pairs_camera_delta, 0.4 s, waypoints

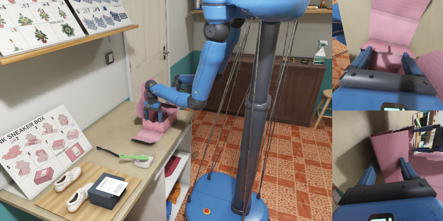R 24 -44 1669, -33 86 -39, -28 -48 -83, 65. L -79 56 1462, 4 89 45, -92 -15 37, 83. Base. Camera 807, -3 -89 -46

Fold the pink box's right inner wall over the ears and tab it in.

R: position x=-15 y=+6 z=-28 rotation rx=+13.2 ry=+2.6 rz=-5.9 grip=-10 | L: position x=+0 y=+6 z=+3 rotation rx=+0.0 ry=+0.0 rz=-0.1 grip=+1 | base forward=+0 left=+0 turn_left=+0.0
